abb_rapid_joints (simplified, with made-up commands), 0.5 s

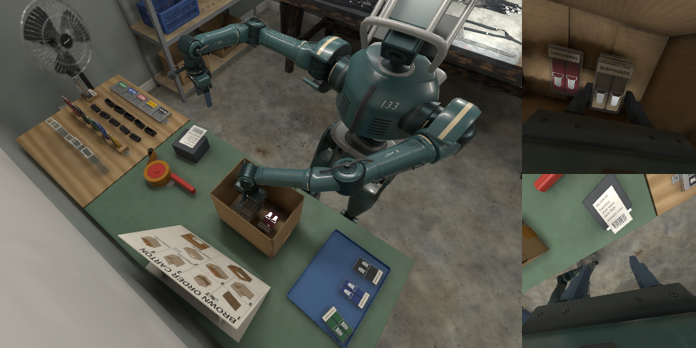R joints 102 84 -87 92 -88 105 16, 391 -513 1137, 0 0 -100, -13 -99 0, 71. L joints 81 -20 -107 38 -84 74 68, 497 -133 919, 0 0 -100, 16 -99 0, 57. Torso joints 482. Base. Camera 746 223 1830, -34 -40 -85, -73 68 -3
T_ROB_R: MoveAbsJ [101.9,84.1,-87.2,92.1,-88.2,104.5,16.1], v10, fine, tool0;
T_ROB_R: g_MoveTo 70.8;
T_ROB_L: MoveAbsJ [80.8,-20.1,-107.3,38.2,-84.4,74.5,68.2], v10, fine, tool0;
T_ROB_L: g_MoveTo 57.4;
Set_torso [482.1];
Set_base [0.0,0.0,0.0];

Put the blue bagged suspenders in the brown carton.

T_ROB_L: MoveAbsJ [79.6,-20.7,-107.7,36.6,-84.7,73.8,67.4], v20, fine, tool0;
T_ROB_L: g_MoveTo 70.4;
